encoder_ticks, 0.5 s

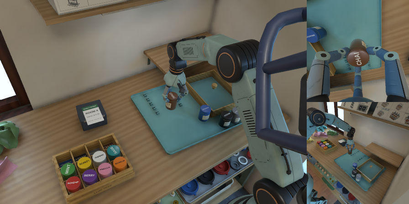R joints 17 39 79 1 56 -51, 563 -169 170, 0 -1 -100, 83 55 0, 46, tips 0 -30 146, 27 16 146, -28 16 146. Torso joints 311. Base. Camera 15 490 974, 50 -50 -71, -66 -75 5
2236,2497,2950,2063,2687,1469,46,0,-30,146,27,16,146,-28,16,146,311,0,0,2048

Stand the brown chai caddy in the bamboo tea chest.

2097,2487,2965,2059,2683,1590,31,0,0,131,-10,-6,122,9,-5,123,311,0,0,2048
